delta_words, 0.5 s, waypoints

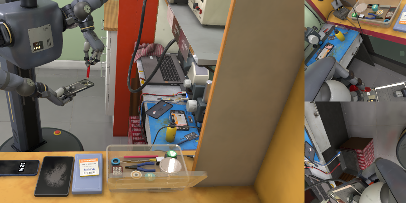R -273 790 1235, 65 -9 75, 21 98 -6, 1, tips 15 37 124, 21 53 125, 4 53 126, -12 50 120, -27 49 109. L -213 671 1287, -25 97 -6, -87 -20 45, 0, tips 16 -41 125, 26 -53 127, 6 -50 124, -10 -41 60, -21 -41 54. Camera 1711, 6 55 83, 99 -10 0

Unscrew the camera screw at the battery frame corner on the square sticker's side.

R right 0 tipaway 0 close 1t501528487i498479489m500496498r501494497l500500500 L right 2 down 1 away 2t502493498i497507498m500500500r500500500l500500500
